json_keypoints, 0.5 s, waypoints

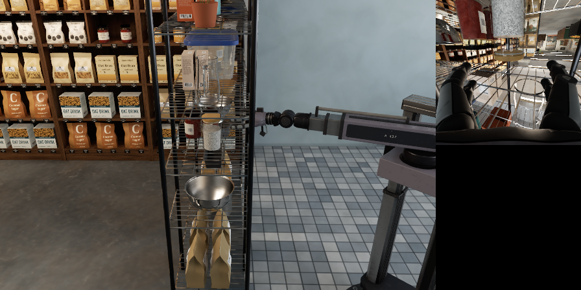R 397 -744 186, 42 -90 -12, 91 42 0, 126, tips 18 -72 147, 18 74 146, -18 71 147, -18 -71 147. Camera 1639 455 867, -61 -66 -43, -73 68 -1
{"arm": {"points": [347.1, -636.3, 200.6, 330.9, -775.1, 185.7, 463.5, -713.6, 186.0], "thumb": [18.2, -71.6, 146.8], "index": [18.4, 74.2, 146.5], "middle": [-18.4, 70.9, 146.6], "ring": [-18.4, -70.9, 146.6]}}

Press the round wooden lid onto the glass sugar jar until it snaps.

{"arm": {"points": [341.2, -624.8, 200.7, 325.1, -763.6, 185.6, 457.6, -702.1, 186.0], "thumb": [18.2, -71.2, 146.9], "index": [18.4, 71.7, 146.5], "middle": [-18.4, 70.4, 146.9], "ring": [-18.4, -70.4, 146.9]}}
